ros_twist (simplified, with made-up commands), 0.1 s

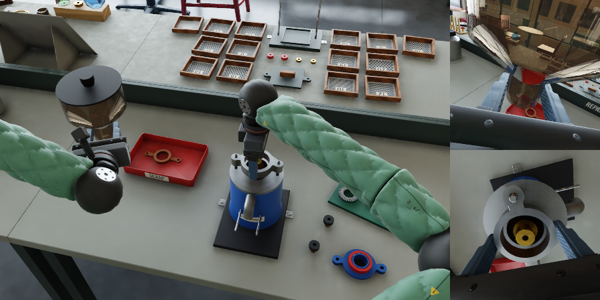R 814 -144 210, 0 0 -100, -100 -7 0, 83. L 669 180 371, 86 48 -16, 49 -87 0, 47. Base. Camera 103 -318 1016, 65 24 -72, 31 -95 -4

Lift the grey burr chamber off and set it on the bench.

right_twist: {linear: {x: -0.001, y: 0.004, z: 0.124}, angular: {x: 0.00, y: 0.00, z: 0.00}}
right_gripper: {position: 0.073}
left_twist: {linear: {x: 0.000, y: 0.000, z: 0.000}, angular: {x: 0.00, y: 0.00, z: 0.00}}
left_gripper: {position: 0.037}
cmd_vel: {linear: {x: 0.000, y: 0.000}, angular: {z: 0.00}}
